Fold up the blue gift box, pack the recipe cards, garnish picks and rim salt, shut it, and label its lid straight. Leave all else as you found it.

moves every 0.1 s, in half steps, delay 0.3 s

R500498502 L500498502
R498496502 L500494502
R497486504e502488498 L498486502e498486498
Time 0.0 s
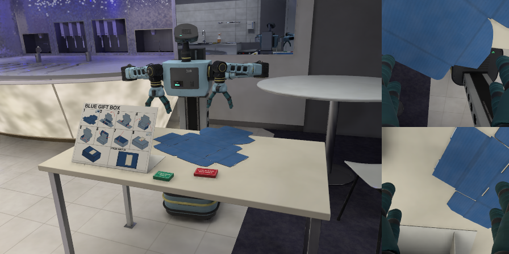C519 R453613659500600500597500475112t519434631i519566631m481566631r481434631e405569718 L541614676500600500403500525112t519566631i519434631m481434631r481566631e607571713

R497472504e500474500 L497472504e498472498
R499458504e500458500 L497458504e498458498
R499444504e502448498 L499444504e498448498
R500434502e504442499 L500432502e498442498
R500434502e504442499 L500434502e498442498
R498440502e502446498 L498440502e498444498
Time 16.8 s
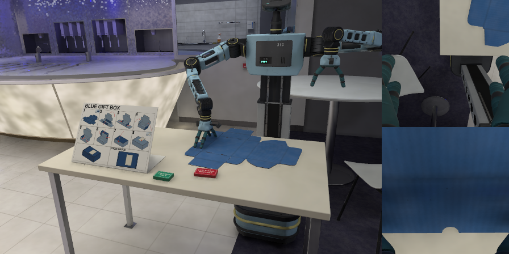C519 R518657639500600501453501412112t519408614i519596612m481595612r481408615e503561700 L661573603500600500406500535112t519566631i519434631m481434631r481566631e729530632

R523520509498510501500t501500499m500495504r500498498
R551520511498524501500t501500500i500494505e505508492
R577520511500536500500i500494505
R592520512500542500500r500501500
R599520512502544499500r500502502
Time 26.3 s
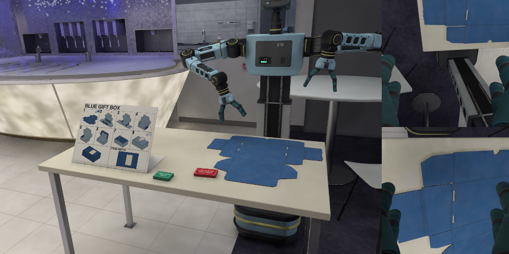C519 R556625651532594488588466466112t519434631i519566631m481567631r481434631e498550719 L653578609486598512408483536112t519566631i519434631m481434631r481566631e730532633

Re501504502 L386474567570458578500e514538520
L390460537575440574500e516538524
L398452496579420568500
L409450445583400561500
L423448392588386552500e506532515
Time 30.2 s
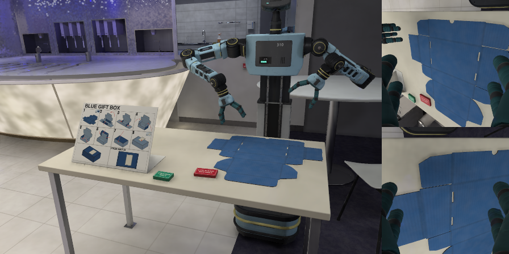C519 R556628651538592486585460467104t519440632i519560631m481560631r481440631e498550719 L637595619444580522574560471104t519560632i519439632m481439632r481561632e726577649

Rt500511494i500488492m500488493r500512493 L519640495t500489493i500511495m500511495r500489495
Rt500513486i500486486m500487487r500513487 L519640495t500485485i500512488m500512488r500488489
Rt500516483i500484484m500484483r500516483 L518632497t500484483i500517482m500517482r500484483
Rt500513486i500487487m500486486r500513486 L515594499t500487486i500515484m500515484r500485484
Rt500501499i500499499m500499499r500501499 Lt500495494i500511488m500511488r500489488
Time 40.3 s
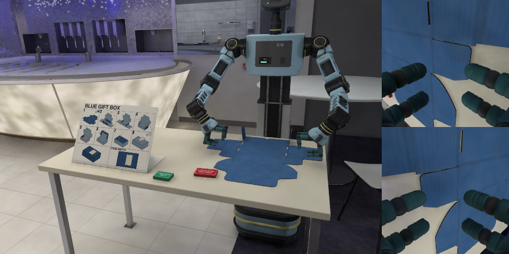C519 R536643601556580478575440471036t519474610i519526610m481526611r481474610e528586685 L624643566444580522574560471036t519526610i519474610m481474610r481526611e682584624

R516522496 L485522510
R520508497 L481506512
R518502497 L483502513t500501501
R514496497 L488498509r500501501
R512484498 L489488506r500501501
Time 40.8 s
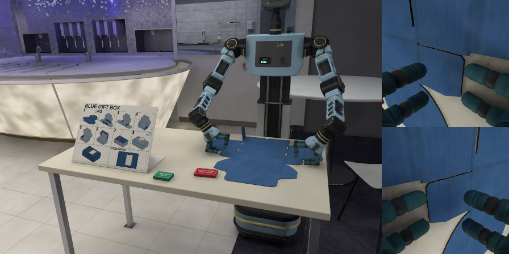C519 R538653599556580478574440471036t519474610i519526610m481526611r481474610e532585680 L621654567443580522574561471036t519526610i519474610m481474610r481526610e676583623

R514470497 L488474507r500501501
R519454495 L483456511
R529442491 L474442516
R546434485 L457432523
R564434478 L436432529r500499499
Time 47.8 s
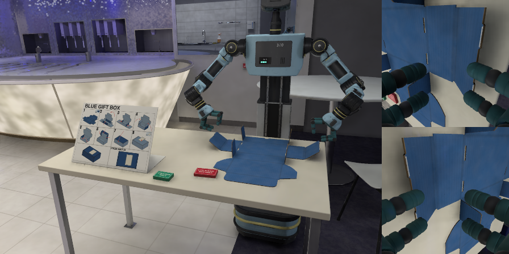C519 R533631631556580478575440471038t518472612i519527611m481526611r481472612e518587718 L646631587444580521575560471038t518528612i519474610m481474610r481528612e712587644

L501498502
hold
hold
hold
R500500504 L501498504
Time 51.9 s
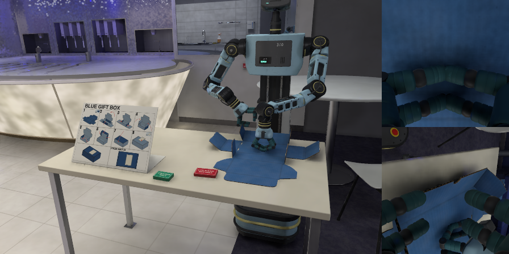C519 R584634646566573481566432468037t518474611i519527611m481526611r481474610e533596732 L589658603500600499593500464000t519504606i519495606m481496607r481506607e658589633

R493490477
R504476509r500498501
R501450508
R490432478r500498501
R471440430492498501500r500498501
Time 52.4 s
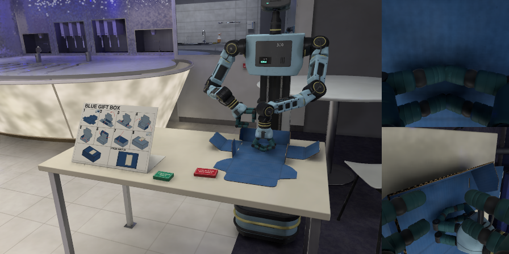C519 R580631637566573481566432468037t518474611i519527611m481526611r481475610e533598722 L589658603500600499593500464000t519504606i519495606m481496607r481506606e658589633

R459460392483498506500r500499500
R450482367476500509500r500500499
R445492354472500511500r500501500
R441498349470502511500r500500501
R440500347468502512500r500500501
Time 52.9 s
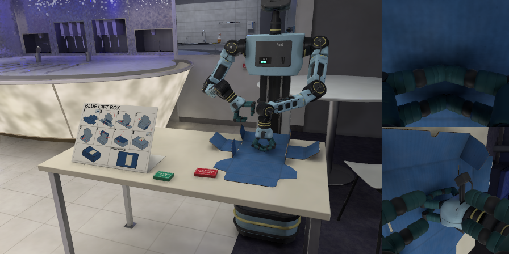C519 R576621625565573478567431473037t518474611i519527611m481526611r481473611e530597714 L589658603500600499593500464000t519504606i519495606m481496607r481506606e658589633

R440502347469502514500
R441504349469502514500r500500499
R445514360471502513500
R452528379473504512500
R467556418
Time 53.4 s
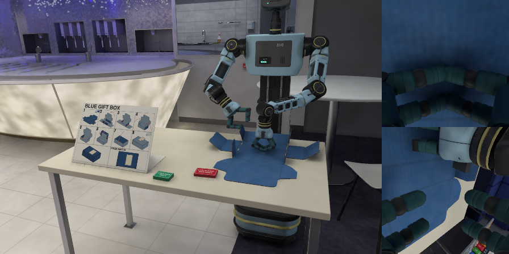C519 R563620593560571463572432487037t518474611i519527611m481526611r481474611e532592692 L589658603500600499593500464000t519504606i519495606m481496607r481506606e658589633

R481584456489504506500
R492604484
R497608499
R506576517
R513534534
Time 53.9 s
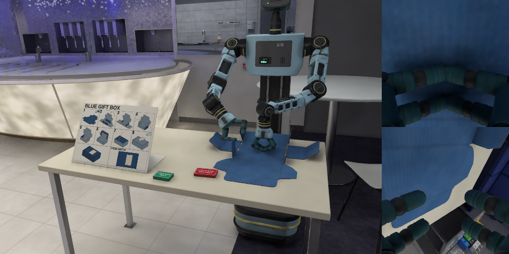C519 R556630574557568453575434496037t518474611i519527611m481526611r481474610e537584675 L589658603500600499593500464000t519504606i519495606m481496607r481506606e658589633

R516492543
R518468547
R524462551
R528464556
R530472561
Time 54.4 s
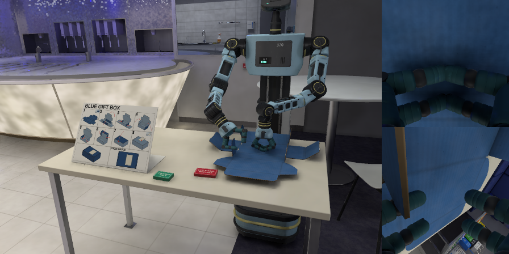C519 R557639578555568452576436497037t518474610i519527611m481526611r481474610e539588677 L589658603500600499593500464000t519504606i519495606m481496606r481506606e658589633

R531480565
R531488565t500499501
R533496565
R531506565
R530516563
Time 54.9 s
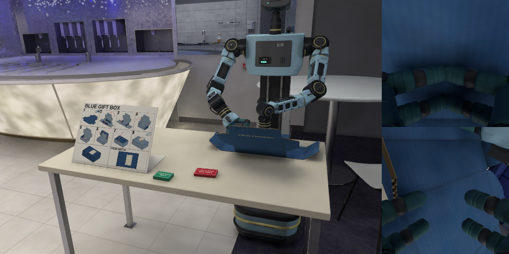C519 R562631590555569452577436496036t518474610i519527611m481526611r481474610e535594691 L589658603500600499593500464000t519504606i519495606m481496606r481506606e658589633

R525524555e510516554
R519528540
R511524524
hold
Rr500499501
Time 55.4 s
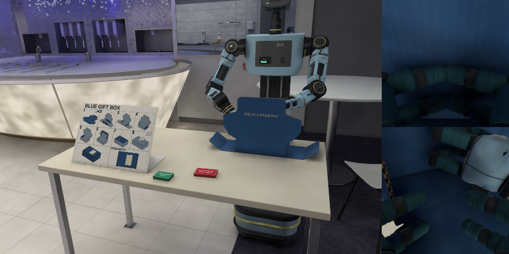C519 R568633602555569452577436496036t518474611i519527611m481526611r481474610e534597704 L589658603500600499593500464000t519504606i519495606m481496606r481506606e658589633

R503510501t501497502
hold
Rt500496502
Rt499495502 L509508501t500493496i500512492m500511492r500489492
L513484501t500504501i500499499m500498499r500501499
Rt500495502 L530454501t500517504i500484504m500484504r500515504
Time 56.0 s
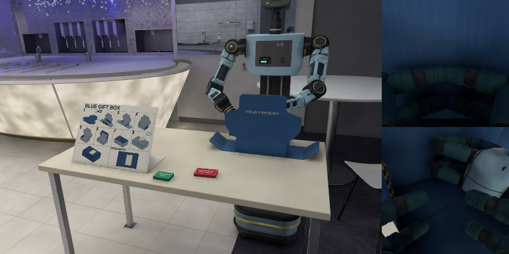C519 R569634605555569452577436496035t520476610i519527611m481526611r481474611e535598707 L589658603500600499593500464000t519504606i519495606m481496606r481506606e658589633

Rt500494503 L551418500t500521504i500484504m500479504r500519504
L565396503i500481503m500481503r500518503
Rt499494503 L565384508t500509501
Rt499494503 L556386519501502504500
L551398532500504511500i500497500r500502500
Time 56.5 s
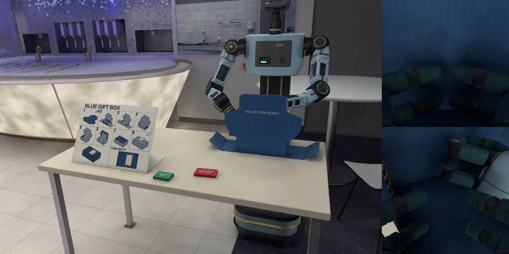C519 R569634604554569453577436495035t519475610i519527611m481526611r481473611e535598707 L593652604500600500593500464016t519518610i519485609m481486609r481515609e664589632

L547424546497506525500
Rt500494502 L547452555492510541500
L547476563489512556500
L548488570488514564500
L547492574487516567500
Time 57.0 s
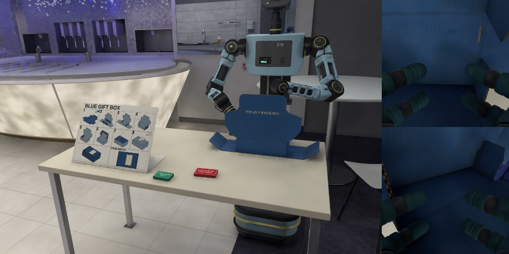C519 R569634604554569453577436495037t519474611i519527611m481526611r481473611e535598707 L605629609490599497592508462036t519527611i519474610m481474610r481526610e685590632

L546492577485518568500
L542496576485518568500
L538500571486518570500
L531518559488514558500
L524546540493508537500
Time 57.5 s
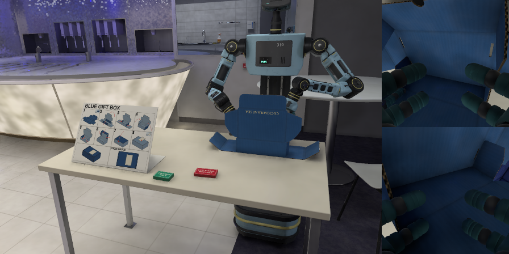C519 R569634604554569453577436495037t519474611i519527611m481526611r481473611e535598707 L613626622451587491578540452037t519527611i519474610m481474610r481526610e713587646

L512558515
L497544486498502507500
L485518465
L478494453
L476484447
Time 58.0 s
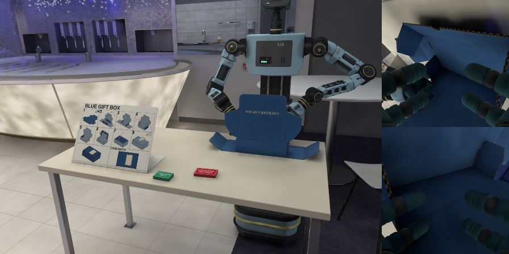C519 R569634604554569453577437496037t519474611i519527611m481526611r481473611e535598706 L618632632423563491556559442037t519527611i519474610m481474610r481526610e730575656

L472482442
L471486440r500502501
L471492440
L473500440
L473508440
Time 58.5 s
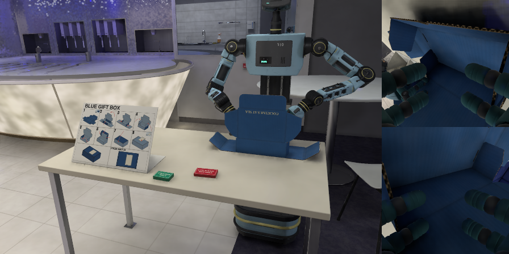C519 R569634604554569453577437496037t519474611i519527611m481526611r481473611e535598706 L614631623423563491555560442036t519526611i519474610m481474610r481526610e727577651

L477512451
L484512470
Le489512500
Lt500502501
Lt500503502
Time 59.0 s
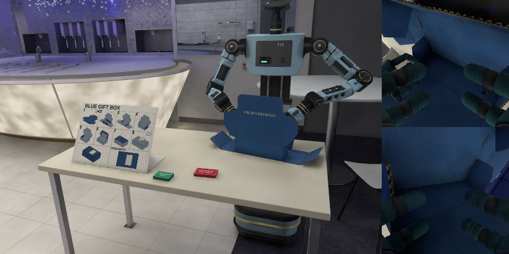C519 R569634604554569452577437495037t519474611i519527611m481526611r481473611e535598707 L609631611423563491555560442035t519525610i519474610m481474610r481526611e720580645

Rr500501499 Lt500504502
L499506496503502501500
L495510482511506496500t500505502
Rt500494503 L492512467522514491500
L490516457532518488500t500506503
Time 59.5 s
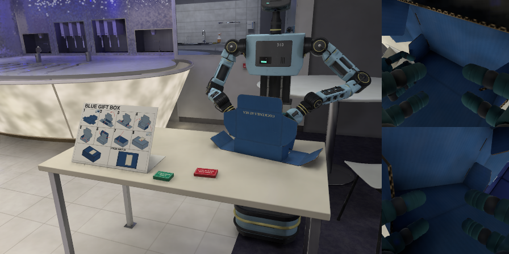C519 R569634604554569452577436496037t519474611i519527611m481526611r481474611e535598707 L608631609423564490556559442034t518524610i519474610m481474610r481526611e719582645

Rt500494502 L488518451536522487500
Rr500499501 L487520454536522488500t500507504
Rt500495502 L486520456536520488500t500508504
L488522468538512488500t500508504
Rt500495502 L490522478537506486500
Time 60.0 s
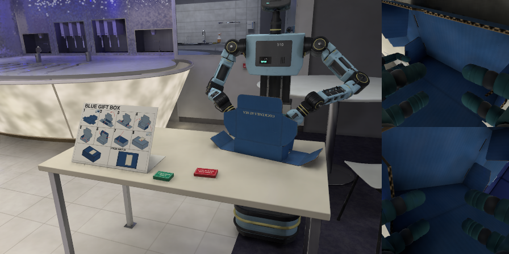C519 R569634605554569452577436496038t519473611i519527611m481526611r481474610e535598707 L607632603429570505557562446034t518524609i519474610m481474610r481526611e712582637

L492524490534502487500
L492526497526500490500
L489526504517500494500
L487526511
L490524514
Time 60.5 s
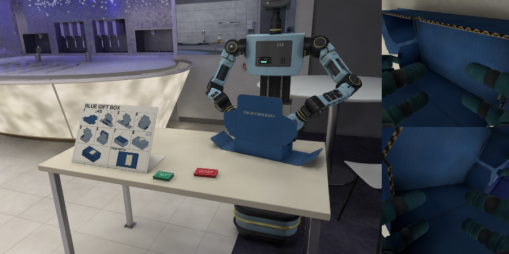C519 R569634605554569452577437495037t519473611i519527611m481526611r481473611e535598707 L605634596440574531561568459037t519527612i519474610m481474610r481526611e695582627

Lt500505502
hold
hold
Rt500495501
hold
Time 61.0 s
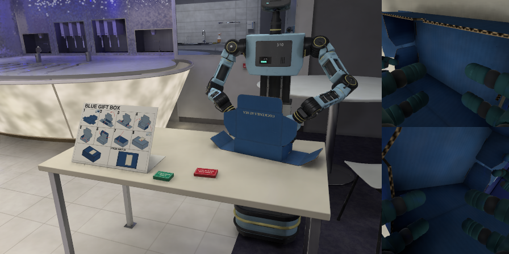C519 R569634605554569452577437495037t519473611i519527611m481526611r481473611e535598707 L603635597443575534564566461036t519527611i519474610m481474610r481526611e692582625

L502516506
Rt500495502 L500508500505500509500
L501504491505502509500
L499504479503506507500
Rr500501499 L498508471502508506500
L496514472502510506500
L495518482t500504501
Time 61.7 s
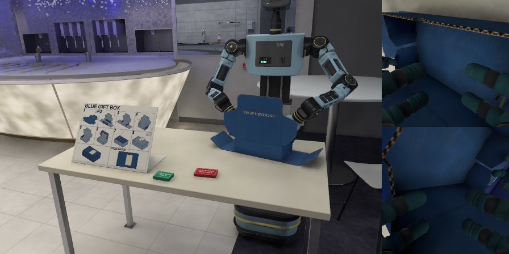C519 R569634605554569452577437495037t519474610i519527611m481526611r481473611e535598707 L603635597443574535564567462037t519527611i519474610m481474610r481526611e692582625

L490520495
L489518506t500504501
hold
Rr500499500
Rr500499501 L498514505
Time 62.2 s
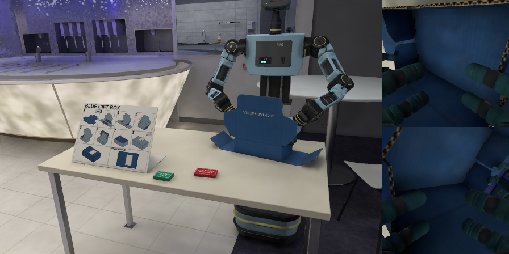C519 R569634604554569452577436495037t519474610i519527611m481526611r481474610e535598707 L601636592444573539561568459037t519527611i519474610m481474610r481526611e685581623

L498514505501500504500
Rt500494502
R502510499
R513510495 L500518504r500501501
R522506492 L500522504
R526488495 L500524504
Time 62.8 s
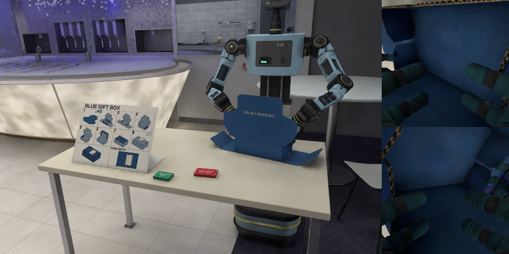C519 R569634605554569452577437495037t519474611i519527611m481526611r481473611e535598707 L601636592445574538561567458036t519526611i519474610m481474610r481526610e685581623

R518468502t500495502
R492444518t500497501
R465430539t500501499 Lr500503502
R439440559506502498500t500502498
R419460574512506498500 Lt500506503
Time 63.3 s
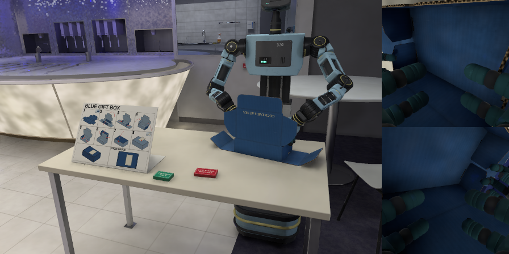C519 R572632604555569452577436496039t519472613i519527611m481526611r481473611e536599706 L601637592445575537562566458035t519526610i519474610m481474610r481525610e685581623

R401492584522514496500 Lr500504503
R394520592529520493500e466472579 Lr500505503
R389538596536524493500 Lt500507503
R389548596538524492500 Lr500505503
R393552590538524494500 Lt500507503r500505503
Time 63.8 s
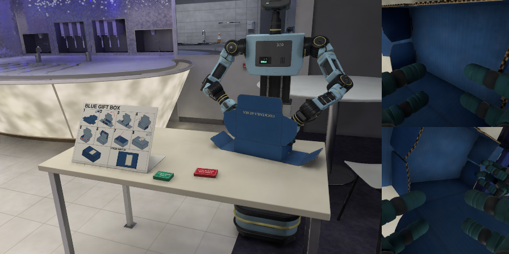C519 R559621617554571454576435489037t519473611i519527611m481526611r481473611e527594717 L601637592445575537562566458035t518526610i519474610m481474610r481524610e685581623

R406560580534522494500 Lt500507504r500505503
R440574551525516497500 Lr500506503
R472588523
R496588501
R508574493
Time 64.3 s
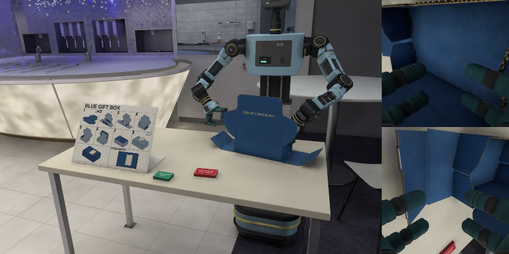C519 R537631636550578463568438461037t519473611i519527611m481526611r481473611e522588731 L601637592445575537562566458036t519526610i519474610m481474610r481526611e685581623

R521552483
R534534476
R552526463
R565524452 Lr500504501
R570508448
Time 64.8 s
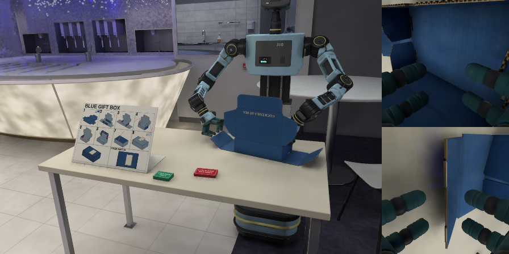C519 R534647639550580466566440455037t519473611i519527611m481526611r481473611e525591730 L600637592445575537562566458037t519527611i519474610m481474610r481527611e685581623

R567484451
R555454460
R547436467e507508480
R544430468499500498500
R549432464 Lt500506502r500504502
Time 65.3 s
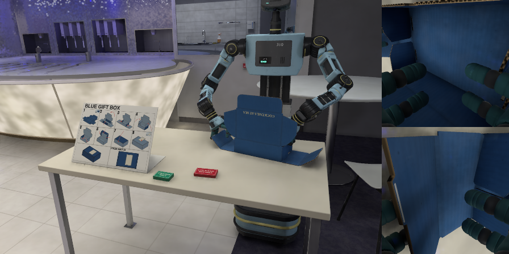C519 R548649629549580466566440455037t519473611i519527611m481526611r481473611e529595723 L600637592445575537562566458037t519527611i519474610m481474610r481527611e685581623

R557440459498500494500r500501499
R564450454495500493500 Lt500505502
R566464454494500489500 Lr500505503
R564478454494500489500i500499499
R535490474494500489500i500498498r500499501
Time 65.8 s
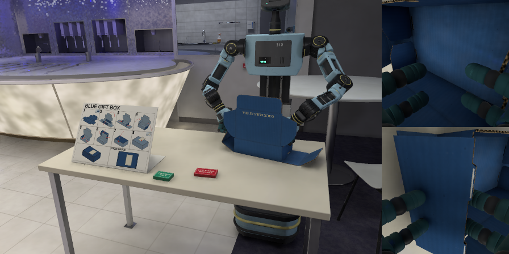C519 R556636624550580465566440455037t519473611i519527611m481526611r481473611e530596718 L600636592445575536562566457037t519527611i519474610m481474610r481526610e685581623

R503492497i500497497 Lr500505503
R471472520495500493500t500498503m500497497 Lr500506503
R451450534t500498502i500497497m500497497r500498502
R430448546495500493500t500499501i500499499m500499499r500499501
R411464559497500493500e470476563
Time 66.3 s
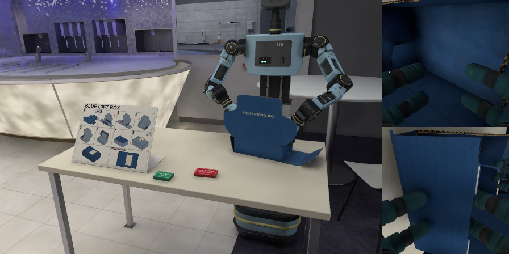C519 R565629618553576463563435457037t519475609i519528612m481528612r481475609e532597713 L600636592445575536562566457037t519527611i519474610m481474610r481526610e685581623

R396488569495500493500i500501501m500501501 Lt500505502r500506504
R393502573495500493500t500501499
R422508553
R457506527
Lr500506503
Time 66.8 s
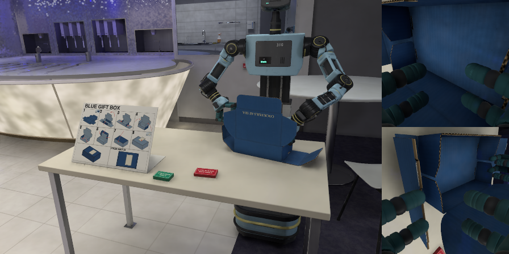C519 R550621628556573461560431459037t519473612i519526610m481526610r481473611e526593724 L600636592445575536562566457037t519527611i519474610m481474610r481526610e685581623

Lt500504501
hold
hold
hold
hold
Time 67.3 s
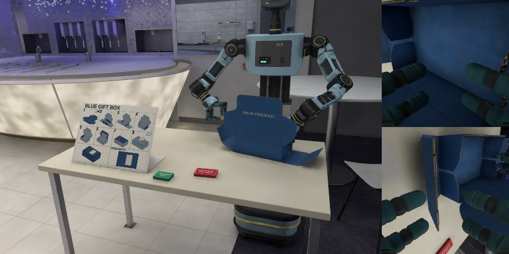C519 R540622635558571460558429460037t519474611i519526611m481526611r481473611e524591731 L600636592445575536562566457037t519527611i519474610m481474610r481526611e685581623

R502502493 Lt500505502
R502504493 Lr500507503
hold
hold
hold
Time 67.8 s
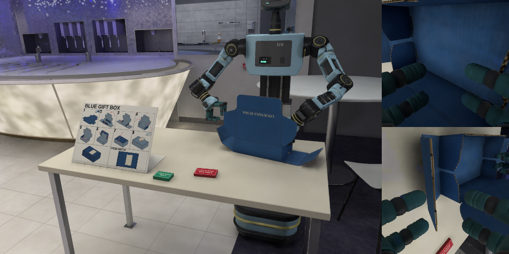C519 R540622635558571460559430460037t519474611i519526611m481526611r481473611e524590731 L600636592445575536562566457036t519526611i519474610m481474610r481526611e685581623

R477536513499500496500t500495505i500505505m500505505r500495505
R457572527495500493500t500494505i500506505
R457604529494500489500i500505504m500505504
R480608514494500489500
R522584485495500493500r500499500
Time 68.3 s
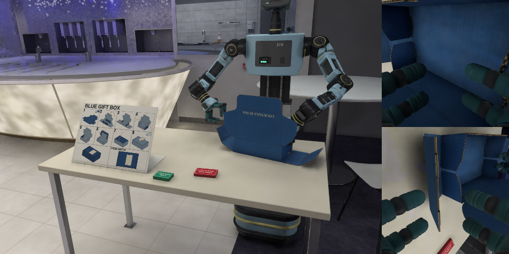C519 R538625636559570459558429460041t519471613i519528613m481529613r481471613e525591731 L600636592445575536562566457036t519526611i519474610m481474610r481526611e685581623

R557546459
R579502442504502505500
R585470438509502512500
R585456438509500514500
R587456437508500514500
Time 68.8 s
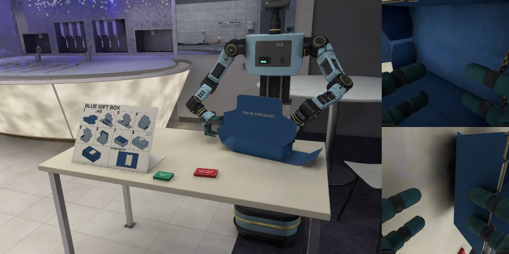C519 R539642635563565457553424463048t519468616i519532615m481532615r481468616e530594730 L600636592445575536562566457036t519526611i519474610m481474610r481526611e685581623

R587466437510500515500e517516438
R586480440514500520500
R574498446519500527500
R559514458523500532500
R538524471524500536500
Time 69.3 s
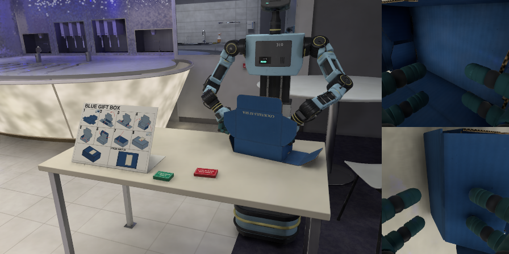C519 R557634623556574462561432458048t519468616i519532615m481532615r481468615e532597721 L600636592445575536562566457036t519526611i519474610m481474610r481526611e685581623

R523530481528500539500
R513530489528500539500
R510530492528500539500 Lt500506502
R506526493526500539500 Lt500506503
R506522493526500539500m500501501
